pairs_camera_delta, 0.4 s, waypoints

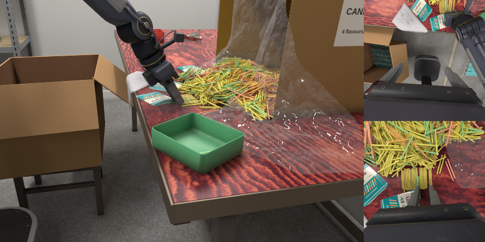R -14 -64 881, 45 73 52, 40 35 -84, 24. L -252 -368 827, -3 91 41, 24 41 -88, 110. Camera 327, 3 -91 -41

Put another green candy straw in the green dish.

R: position x=-7 y=+0 z=-3 rotation rx=-0.3 ry=-0.3 rz=+0.5 grip=+1 | L: position x=+0 y=+0 z=+0 rotation rx=+0.0 ry=+0.0 rz=-0.1
